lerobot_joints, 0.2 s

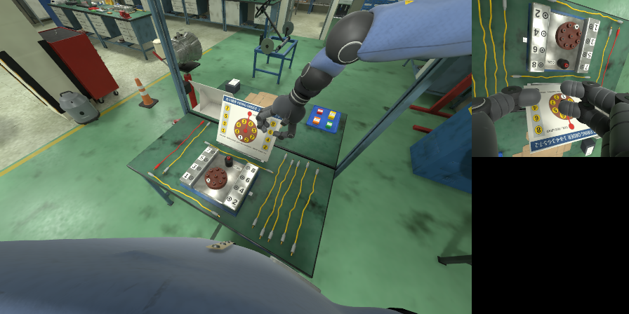R joints 114 29 -108 125 -54 8 104, 611 55 1267, 6 33 -94, 9 94 34, 24, tips 0 -24 158, 15 22 160, -15 22 160. Torso joints 911. Base. Head 20 53. Camera 127 21 1718, 56 21 -80, 35 -94 0
{"j1.pos": 114.1, "j2.pos": 28.8, "j3.pos": -107.7, "j4.pos": 125.0, "j5.pos": -54.1, "j6.pos": 8.0, "j7.pos": 104.4, "grip.pos": 16, "thumb_x.pos": 0.0, "thumb_y.pos": -24.3, "thumb_z.pos": 158.4, "index_x.pos": 15.2, "index_y.pos": 22.4, "index_z.pos": 160.0, "middle_x.pos": -15.2, "middle_y.pos": 22.4, "middle_z.pos": 160.0, "t1.pos": 910.9, "forward.pos": 0.0, "left.pos": 0.0, "turn_left.pos": 0.0, "pan.pos": 20.3, "tilt.pos": 53.0}

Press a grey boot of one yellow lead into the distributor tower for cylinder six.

{"j1.pos": 111.0, "j2.pos": 33.3, "j3.pos": -110.6, "j4.pos": 122.5, "j5.pos": -50.0, "j6.pos": 6.5, "j7.pos": 95.1, "grip.pos": 16, "thumb_x.pos": 0.0, "thumb_y.pos": -23.5, "thumb_z.pos": 157.6, "index_x.pos": 15.2, "index_y.pos": 22.7, "index_z.pos": 160.1, "middle_x.pos": -15.2, "middle_y.pos": 22.7, "middle_z.pos": 160.1, "t1.pos": 911.5, "forward.pos": 0.0, "left.pos": 0.0, "turn_left.pos": 0.0, "pan.pos": 20.3, "tilt.pos": 53.0}
